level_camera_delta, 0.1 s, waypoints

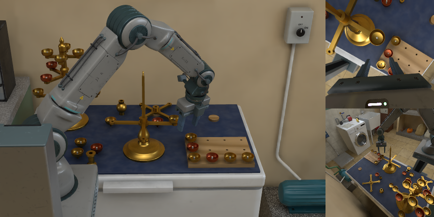R 97 865 1431, -15 97 18, 80 1 60, 55. Base. Camera 1019, 1 49 87, 100 -1 0

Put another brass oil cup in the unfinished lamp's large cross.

R528560460498512498500 B500500500
